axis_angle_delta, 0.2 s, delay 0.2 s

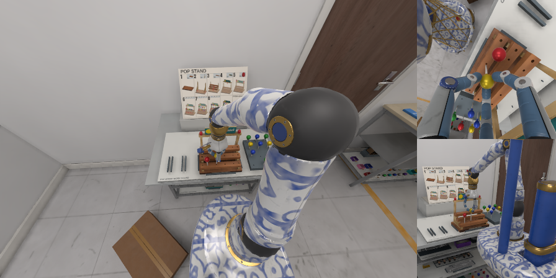R 395 77 158, 2 -2 -100, 100 0 2, 22, tips 0 -18 146, 17 10 146, -17 9 146. Base. Camera 17 146 738, 64 -4 -77, -7 -100 0

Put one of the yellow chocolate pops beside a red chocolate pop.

position: 0.0 0.1 -0.4; rotation: 0.98 -0.19 0.11 0.3; gripper: 0.8; thumb: 0.0 0.9 -0.4; index: -1.2 -0.7 -0.6; middle: 1.2 -0.6 -0.6
base: 0.0 0.0 0.0
